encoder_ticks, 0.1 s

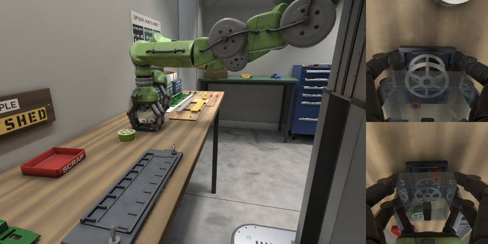R joints -12 14 36 57 64 -126 -117, 570 -9 65, 1 35 -94, -100 3 0, 67, tips 18 -42 146, 18 41 146, -18 41 146, -18 -42 146. L joints -16 11 58 20 145 109 -21, 572 55 15, 0 0 -100, 100 -3 0, 68, tips 18 42 146, 18 -42 146, -18 -42 146, -18 42 146. Torso joints 767. Base. Camera 265 746 267, 22 -93 -31, -97 -23 -1
1914,2202,2460,2696,2778,619,712,67,18,-42,146,18,41,146,-18,41,146,-18,-42,146,1860,2177,2712,2280,3693,3291,1814,68,18,42,146,18,-42,146,-18,-42,146,-18,42,146,767,0,0,2048

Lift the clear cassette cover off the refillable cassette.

1965,2176,2488,2706,2814,572,699,52,18,-2,134,18,-15,123,-18,-15,123,-18,16,121,1860,2177,2712,2280,3693,3291,1814,69,18,43,146,18,-43,146,-18,-43,146,-18,43,146,767,0,0,2048
